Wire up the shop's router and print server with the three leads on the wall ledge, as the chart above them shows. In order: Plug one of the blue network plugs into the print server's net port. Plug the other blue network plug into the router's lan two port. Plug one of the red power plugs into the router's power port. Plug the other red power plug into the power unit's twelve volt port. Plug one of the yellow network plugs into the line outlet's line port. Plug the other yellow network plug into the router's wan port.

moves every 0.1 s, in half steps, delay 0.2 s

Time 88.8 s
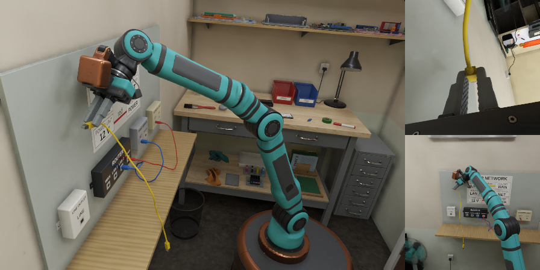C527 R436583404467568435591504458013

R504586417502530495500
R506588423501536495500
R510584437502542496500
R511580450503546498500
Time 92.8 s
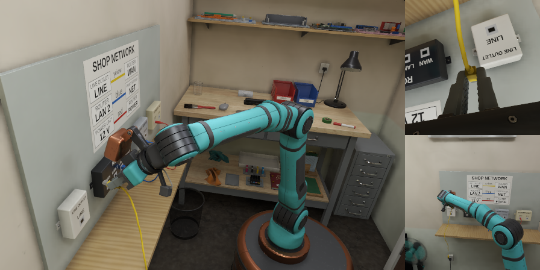C527 R447616408425563520470495405013

R494362579504530528500
R489362576506528528500
R486360573507528528500
R483358572508528528500
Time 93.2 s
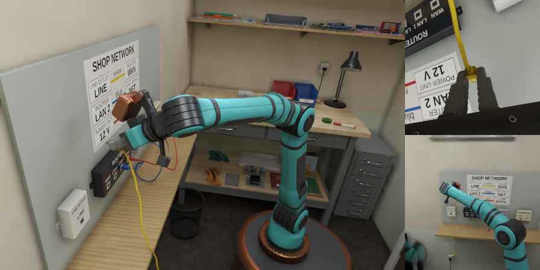C527 R446593421421551534456491411013

R482358570508528526500
R483358567509526525500
R482364563508524523500
R482374557508520521500
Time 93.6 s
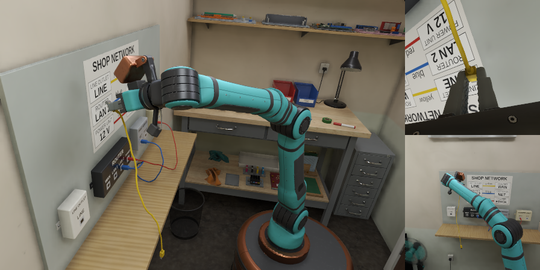C527 R443569433421538548444486418013

R483388550505518519500
R485404542504514515500
R488420536502510512500
R491438526
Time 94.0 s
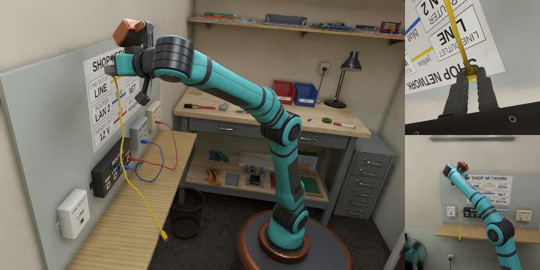C527 R440549442424527558436482425013

R495456518500502506500
R497480508
R499502499498500504500
R501522489497496503500
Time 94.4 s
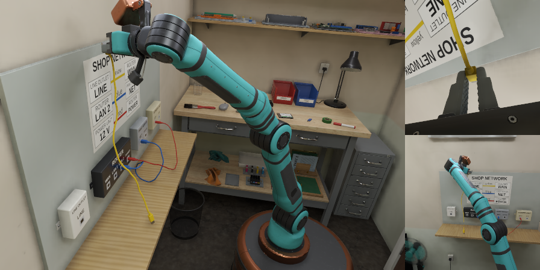C527 R438539446424524561435480427013

R500536482494492503500
R500550473490482501500
R497560466487474498500
R498564463485462494500
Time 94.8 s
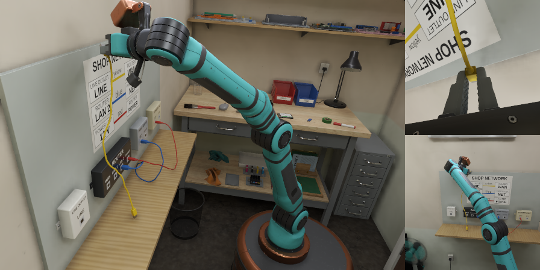C527 R437544444423524559437477426013

R498564458484454492500
R499560460483450490500
R499554461484448489500
R501548463485448488500
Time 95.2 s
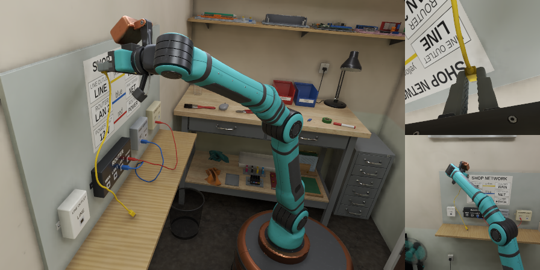C527 R436554437413530539453473416013

R502540466487448486500
R504532471489452487500
R505526476492456488500
R503520479494464491500
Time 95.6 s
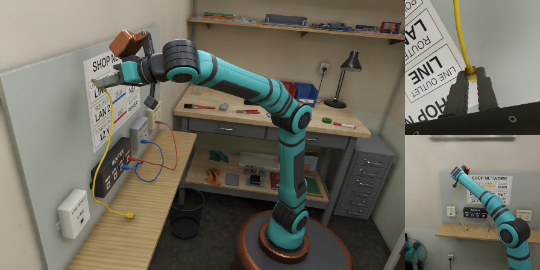C527 R436563431408538511476469408013

R505514485495470493500
R505506491
hold
hold
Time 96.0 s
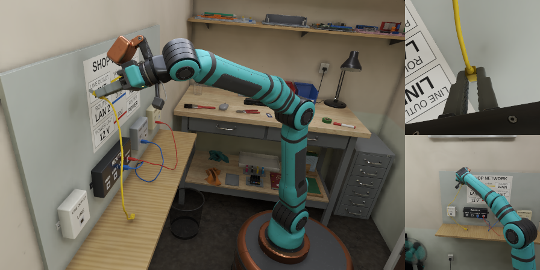C527 R436567427410543491493466406013

R502498502500498500500
hold
hold
hold
